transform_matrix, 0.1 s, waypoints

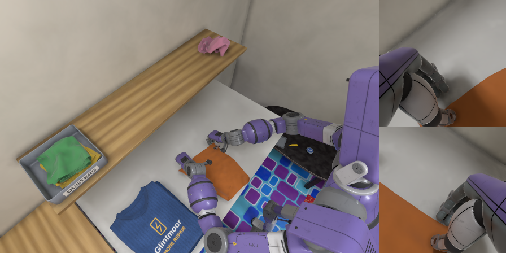R 563 -61 796, 2 6 -100, 99 -13 1, 23, tips 14 27 125, 21 66 125, 4 65 125, -12 65 122. L 606 127 801, 7 -9 -99, -97 22 -8, 28, tips 15 -25 125, 21 -68 125, 4 -68 125, -12 -69 122. Base. Camera 305 451 1826, 36 -42 -83, -76 -65 0
right matrix: 0.124 0.992 0.022 0.563 0.990 -0.126 0.059 -0.061 0.061 0.015 -0.998 0.796; gripper: 0.023; thumb: 0.014 0.027 0.125; index: 0.021 0.066 0.125; middle: 0.004 0.065 0.125; ring: -0.012 0.065 0.122
left matrix: -0.222 -0.973 0.065 0.606 -0.972 0.216 -0.087 0.127 0.071 -0.083 -0.994 0.801; gripper: 0.028; thumb: 0.015 -0.025 0.125; index: 0.021 -0.068 0.125; middle: 0.004 -0.068 0.125; ring: -0.012 -0.069 0.122
base: 0.000 0.000 0.000

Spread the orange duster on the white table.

right matrix: 0.117 0.993 0.034 0.563 0.992 -0.118 0.053 -0.061 0.056 0.028 -0.998 0.791; gripper: 0.011; thumb: 0.015 0.035 0.125; index: 0.021 0.061 0.125; middle: 0.004 0.059 0.125; ring: -0.012 0.059 0.122
left matrix: -0.211 -0.975 0.068 0.606 -0.975 0.205 -0.087 0.127 0.070 -0.084 -0.994 0.802; gripper: 0.029; thumb: 0.015 -0.024 0.125; index: 0.021 -0.070 0.125; ring: -0.012 -0.068 0.122
